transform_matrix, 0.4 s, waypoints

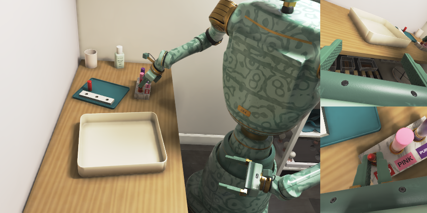R 228 -548 74, 26 -48 -83, -88 -48 1, 12. L 350 104 100, 51 -86 -7, -84 -51 19, 110. Camera 1052 468 904, -56 -58 -59, -76 64 9
right matrix: 0.405 -0.876 0.262 0.228 -0.730 -0.482 -0.485 -0.548 0.551 0.005 -0.834 0.074; gripper: 0.012
left matrix: 0.201 -0.838 0.507 0.350 0.037 -0.511 -0.859 0.104 0.979 0.191 -0.072 0.100; gripper: 0.110

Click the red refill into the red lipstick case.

right matrix: 0.408 -0.876 0.257 0.227 -0.742 -0.482 -0.466 -0.547 0.532 -0.001 -0.847 0.055; gripper: 0.010
left matrix: 0.201 -0.838 0.507 0.350 0.036 -0.511 -0.859 0.104 0.979 0.191 -0.072 0.100
